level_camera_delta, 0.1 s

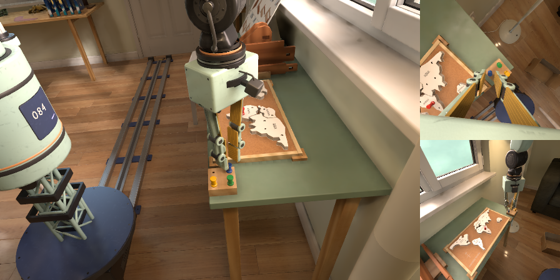R 2 426 473, 0 100 0, -76 0 -65, 28. Camera 504, -6 62 78, 100 10 0

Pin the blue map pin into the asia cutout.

R500515500500500500500
